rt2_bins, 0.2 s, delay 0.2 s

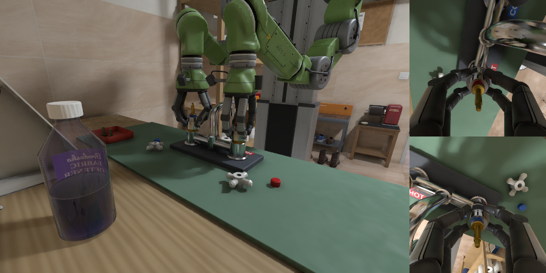R 489 -76 94, 0 0 -100, 44 -90 0, 21, tips 19 -18 146, 18 19 145, -18 19 146, -18 -19 146. L 491 85 93, 0 0 -100, -98 -20 0, 21, tips 20 19 145, 18 -19 145, -18 -17 145, -18 18 145. Base. Camera 911 328 228, -73 -62 -30, -65 76 0

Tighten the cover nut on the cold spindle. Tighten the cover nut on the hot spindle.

0 128 128 128 129 128 65 242 128 127 128 128 128 128 128 128 128 128 128 128 128 128 128 128 128 65 242 128 128 128 128 128 128 128 127 128 128 128 128 128 128 128
